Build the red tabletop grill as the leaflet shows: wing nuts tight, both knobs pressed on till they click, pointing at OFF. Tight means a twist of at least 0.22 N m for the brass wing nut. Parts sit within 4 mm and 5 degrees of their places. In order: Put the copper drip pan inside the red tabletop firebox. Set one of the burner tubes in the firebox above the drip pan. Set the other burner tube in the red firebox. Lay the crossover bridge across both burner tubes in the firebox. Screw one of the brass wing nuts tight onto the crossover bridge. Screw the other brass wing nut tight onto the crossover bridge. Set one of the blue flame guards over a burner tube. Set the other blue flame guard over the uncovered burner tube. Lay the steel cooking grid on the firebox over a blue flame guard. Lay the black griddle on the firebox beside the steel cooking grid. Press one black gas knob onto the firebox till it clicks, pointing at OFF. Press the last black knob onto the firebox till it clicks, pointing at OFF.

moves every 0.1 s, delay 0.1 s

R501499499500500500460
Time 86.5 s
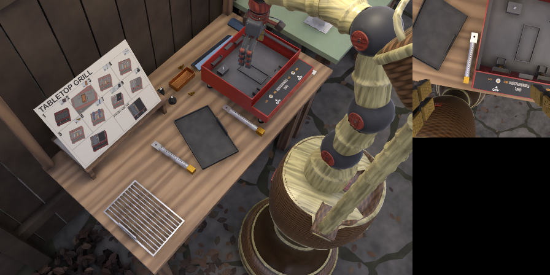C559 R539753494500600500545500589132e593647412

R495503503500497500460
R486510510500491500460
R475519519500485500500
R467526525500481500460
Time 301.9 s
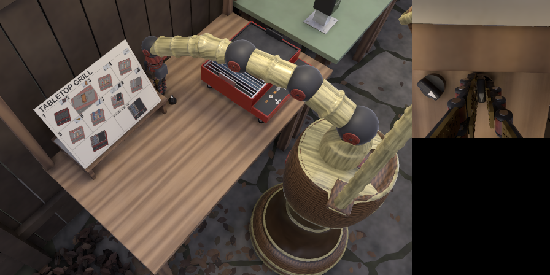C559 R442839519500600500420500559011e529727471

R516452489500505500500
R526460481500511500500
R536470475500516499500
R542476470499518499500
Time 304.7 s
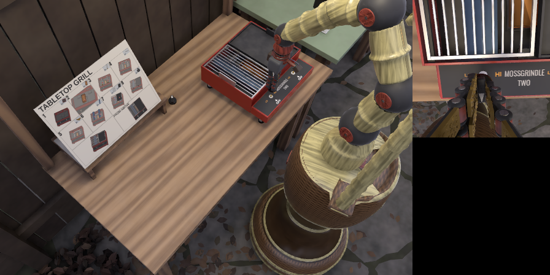C559 R566806497499600499565501576011e605657441

hold
hold
hold
hold
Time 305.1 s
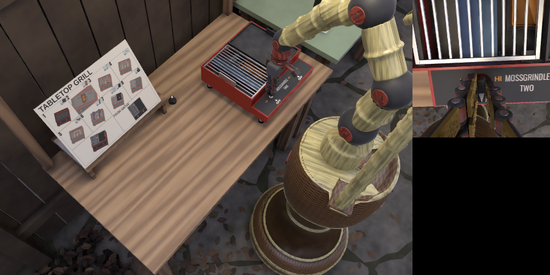C559 R566811497500600500565500576011e602659445

hold
hold
R499499499
R499499499
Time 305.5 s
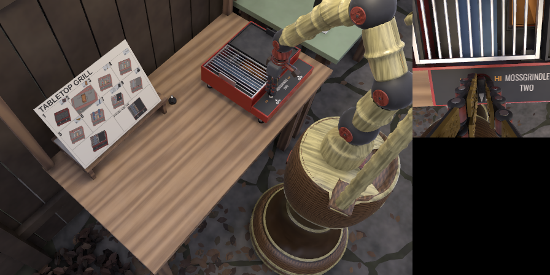C559 R566811497500600500565500576011e602659445

hold
hold
R502504499
R503509499
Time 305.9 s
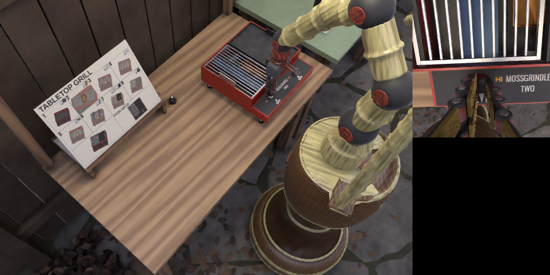C559 R565811497500600500565500576011e602659445

R503511499
R501507499
R501504499
R501501500
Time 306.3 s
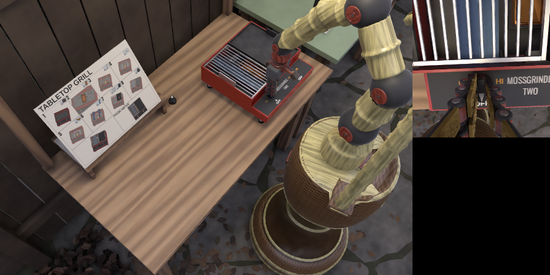C559 R566816497500600500565500576011e600661447

hold
R500499500
R499499500
R499499499
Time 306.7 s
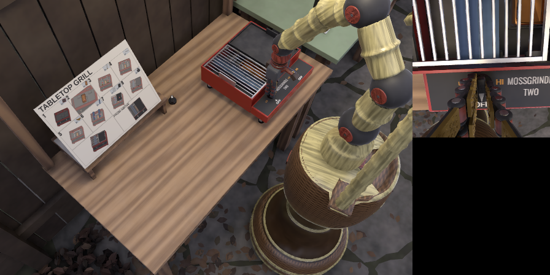C559 R566816497500600500565500576011e600661448

R500498498
R501498497
R502498498
R503499499
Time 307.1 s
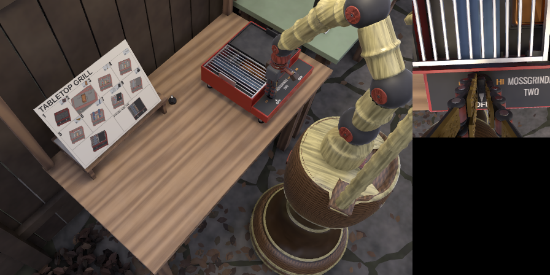C559 R566816497500600500565500576011e600661448

R503499501
R502499502
R500498502
R499498502
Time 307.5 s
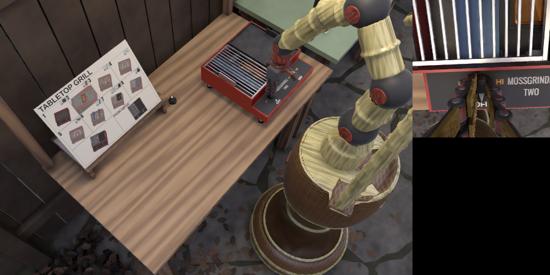C559 R566816497500600499565500576011e600661448

R498498500
R498499498
R499499497
R501499496
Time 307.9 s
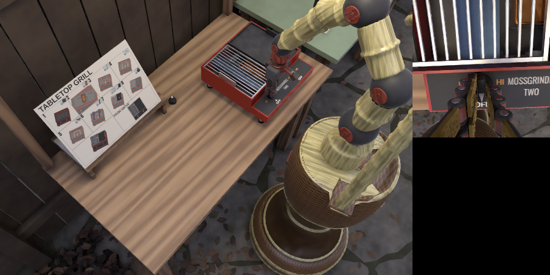C559 R566816497501600500565499576011e600661448

R503499497
R504499499
R503502499
R501505500
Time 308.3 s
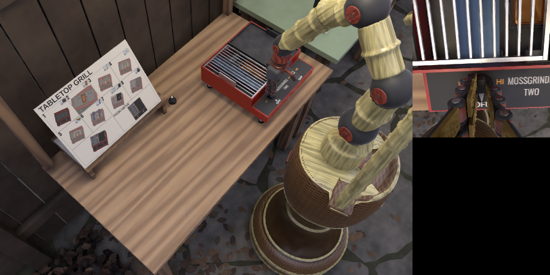C559 R566816497499600500565500576011e600661448

R500505500
hold
hold
R501503499
